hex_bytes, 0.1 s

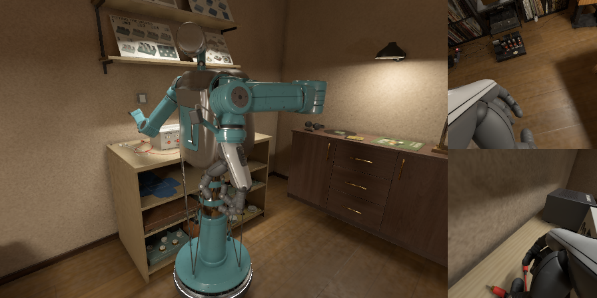R -600 375 1656, -42 84 35, 65 0 76, 13, tips 17 27 106, 18 67 108, 6 43 74. L -21 247 412, -54 84 5, -74 -50 46, 12, tips 17 -28 106, 17 -66 108, 6 -44 74. Base. Camera 1276, 0 29 96, 100 -1 0

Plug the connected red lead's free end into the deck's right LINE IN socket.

7F97FF8D0800800800DBC800800800800800800800800800800800800800800800DFA800800800800800800800800800800800800
